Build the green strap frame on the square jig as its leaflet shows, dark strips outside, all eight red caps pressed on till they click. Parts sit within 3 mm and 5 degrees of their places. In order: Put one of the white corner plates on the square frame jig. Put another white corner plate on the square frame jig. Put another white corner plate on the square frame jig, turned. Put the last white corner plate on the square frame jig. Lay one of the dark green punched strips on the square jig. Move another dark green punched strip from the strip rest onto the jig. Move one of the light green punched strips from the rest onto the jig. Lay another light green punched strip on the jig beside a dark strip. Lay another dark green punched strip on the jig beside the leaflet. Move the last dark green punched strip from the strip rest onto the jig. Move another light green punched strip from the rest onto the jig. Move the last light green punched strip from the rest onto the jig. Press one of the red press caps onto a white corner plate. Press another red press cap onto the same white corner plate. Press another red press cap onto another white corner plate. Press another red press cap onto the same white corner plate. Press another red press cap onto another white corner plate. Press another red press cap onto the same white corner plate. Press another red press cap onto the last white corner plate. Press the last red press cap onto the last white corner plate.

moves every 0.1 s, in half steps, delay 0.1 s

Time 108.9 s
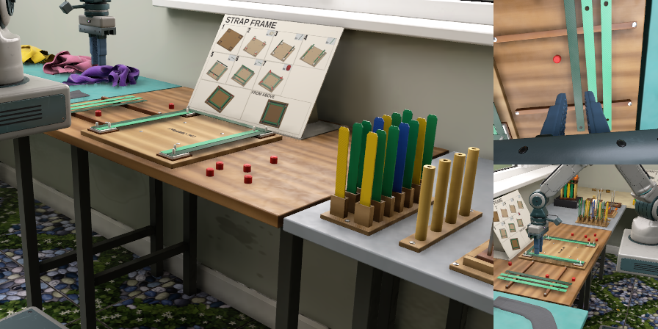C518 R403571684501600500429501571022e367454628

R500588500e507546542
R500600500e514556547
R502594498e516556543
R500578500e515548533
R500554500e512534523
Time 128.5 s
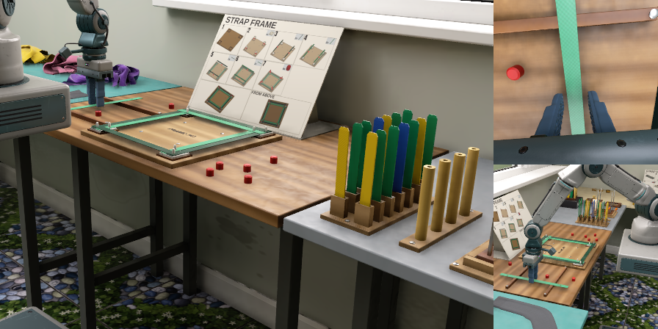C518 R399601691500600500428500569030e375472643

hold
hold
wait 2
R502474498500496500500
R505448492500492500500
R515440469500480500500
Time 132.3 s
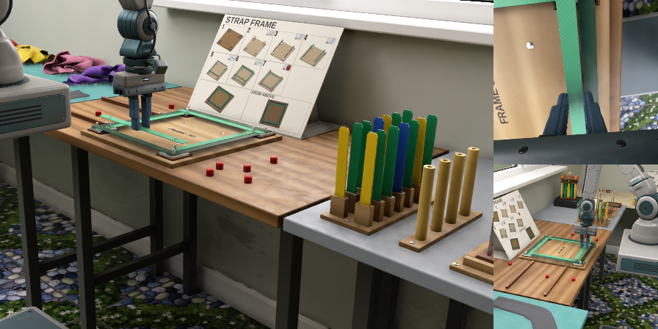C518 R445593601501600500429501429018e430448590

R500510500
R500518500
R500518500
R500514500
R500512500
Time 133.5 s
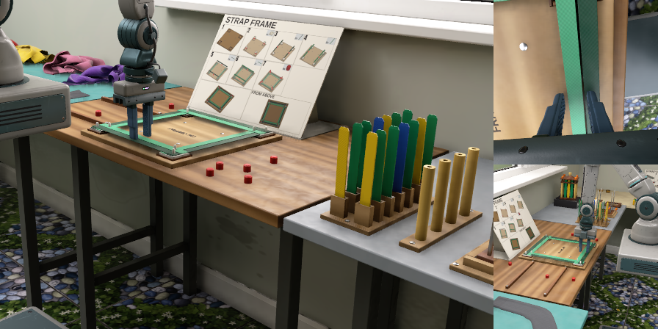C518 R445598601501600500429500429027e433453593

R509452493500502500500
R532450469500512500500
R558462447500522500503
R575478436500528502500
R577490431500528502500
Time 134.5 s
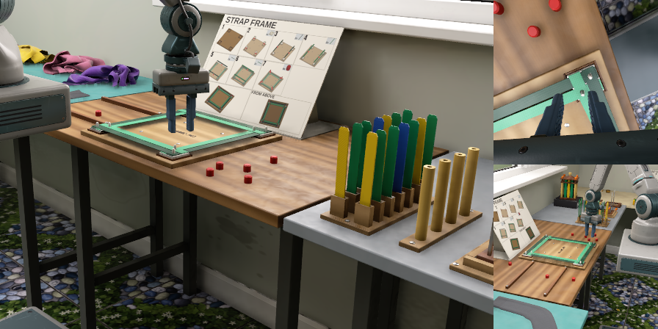C518 R472588576500600500409500458030e438449564

R578504429500528500500
R578504429500528498500
R577506431498528498500
R575508434498526500500
R571510438500524500500
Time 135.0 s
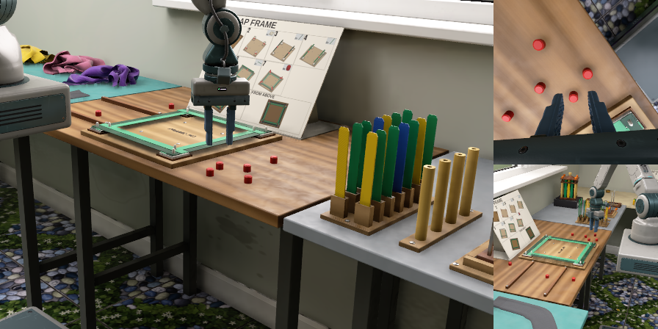C518 R493589556500600500401500483030e445456552

R558512447500520500500
R541510462500514498500
R521506482500508498500
hold
hold
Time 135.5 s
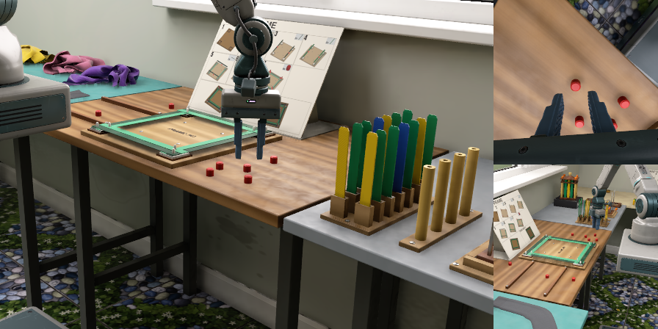C518 R506591544500600500400500499030e451464546

hold
hold
hold
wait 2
R500518502
R500536500
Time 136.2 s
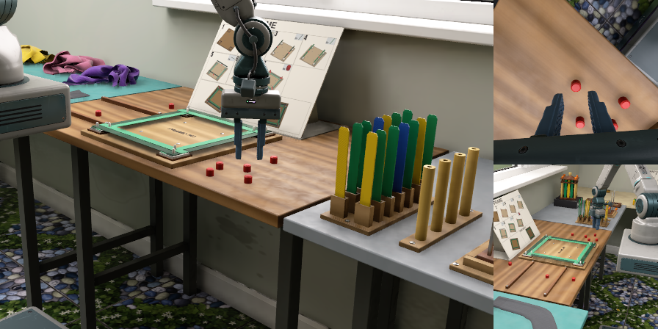C518 R506592544501600500400501499030e451464546

R500546500
R500542500
R498532500
R500520500
R500510500
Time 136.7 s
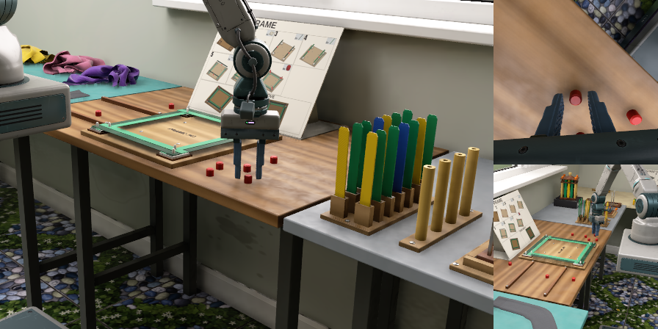C518 R506602544500600500400500499030e455471546

hold
hold
R500500500500500500470
hold
hold
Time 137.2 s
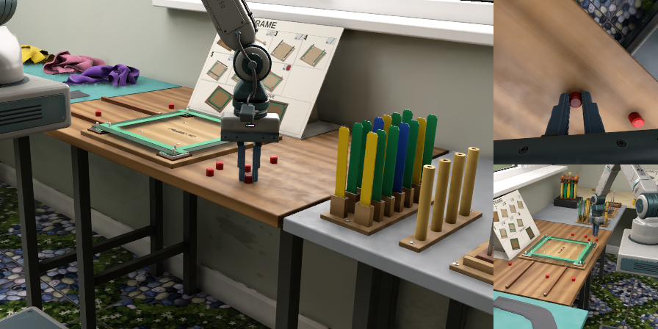C518 R506603544500600500400500499015e456472546

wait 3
R500472500
R494444504500502500500
R473428518500512500500
R451432534500522500500
R430452548500528502500
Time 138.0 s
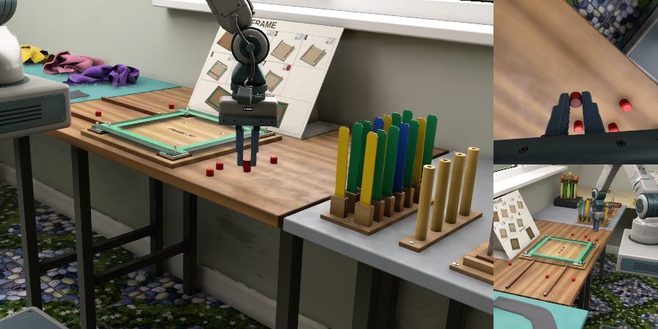C518 R504593546501600500400501503015e451464547

R414476555500532502500
R411492560500534500500
R409498562500532500500
R411502560500530502500
R416506555500530502500
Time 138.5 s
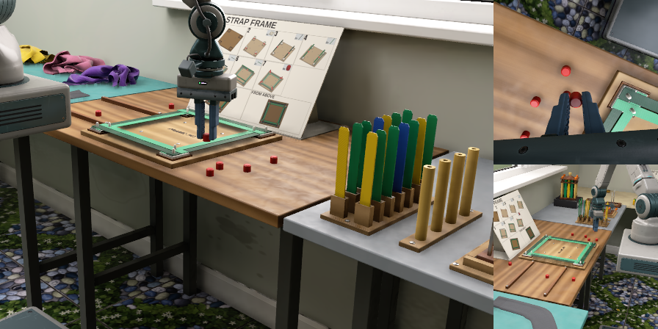C518 R482586561501600500405501531015e440450560

R434508546500524500500
R450508532500518500500
R473504516
hold
R500500500
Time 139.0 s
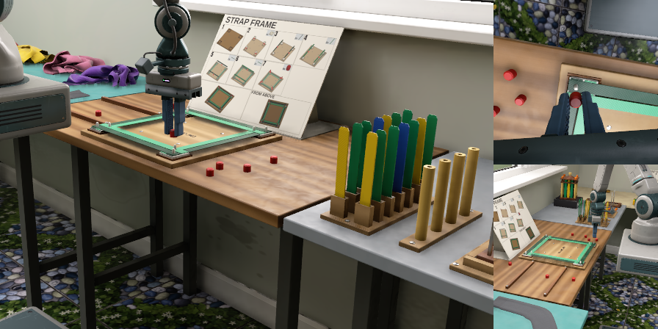C518 R467588572501600500413501549015e435447569

hold
R500504500
R500520502
R500534502
R500534500
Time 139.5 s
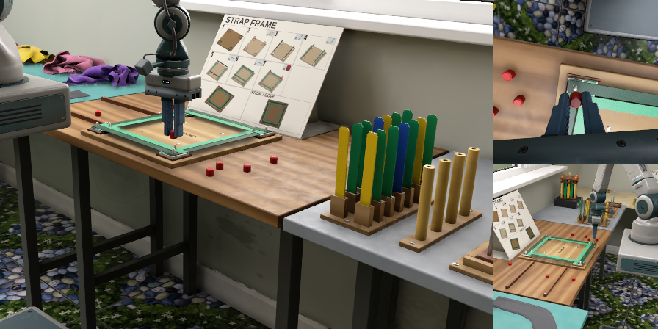C518 R467590572501600500413501549015e437448569

R500524500
R500518500
R500516500
R502514500
R502512500
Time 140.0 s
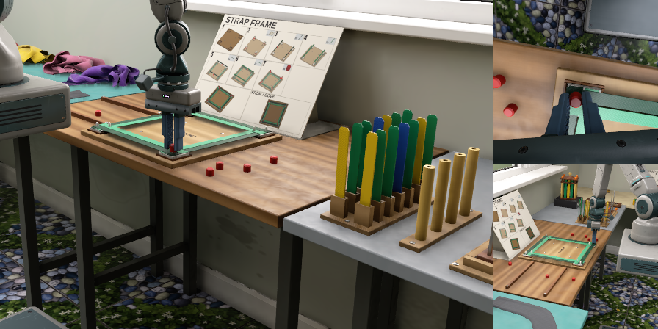C518 R467597572500600500413500549015e442453570

hold
R500510500
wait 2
R500502500
R500496500
R500494500
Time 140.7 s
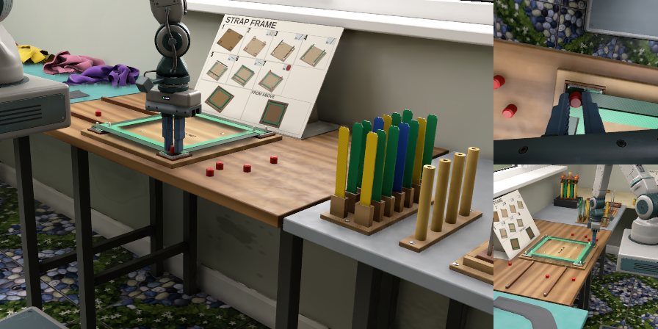C518 R467597572501600500413501549015e442454570

hold
hold
hold
R500502500
R500504500500502500510
R500504500500502500509
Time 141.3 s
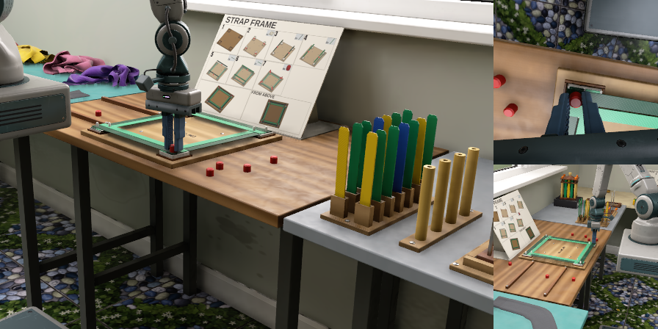C518 R467597572501600500413501549015e442453570

hold
hold
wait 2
R504476496
R513454489
R537452467
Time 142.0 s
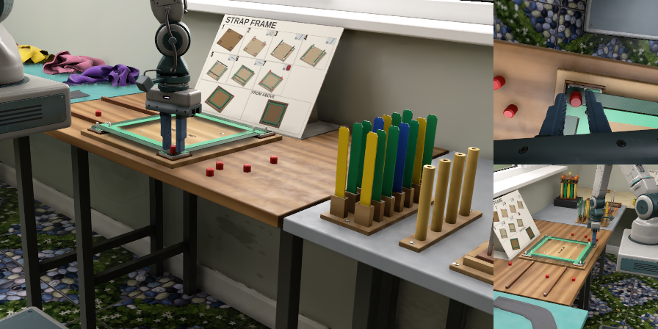C518 R467595572500600500413501550024e441452570

R562466447500500500506
R573486436
R571502438e527524464
R556516451e530530475
R539522467
